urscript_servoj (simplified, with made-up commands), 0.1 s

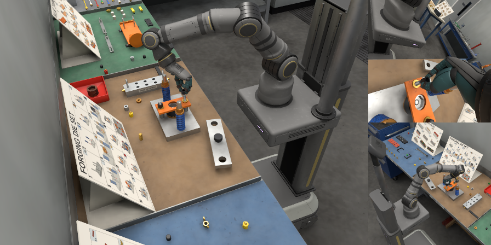R joints -12 32 -36 81 36 106 -151, 430 -31 123, -1 -1 -100, -59 81 0, 6, tips 13 26 105, 13 51 105, 5 38 52. Torso joints 521. Base. Camera 691 847 825, -20 -70 -69, -94 33 -5
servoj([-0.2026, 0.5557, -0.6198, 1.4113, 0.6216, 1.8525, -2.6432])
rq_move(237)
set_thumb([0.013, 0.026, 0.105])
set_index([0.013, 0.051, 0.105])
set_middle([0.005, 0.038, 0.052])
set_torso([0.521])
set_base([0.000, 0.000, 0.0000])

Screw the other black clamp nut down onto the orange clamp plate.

servoj([-0.2062, 0.5515, -0.6200, 1.4254, 0.6194, 1.8432, -2.6464])
rq_move(255)
set_thumb([0.014, 0.038, 0.101])
set_index([0.015, 0.040, 0.102])
set_middle([0.005, 0.038, 0.053])
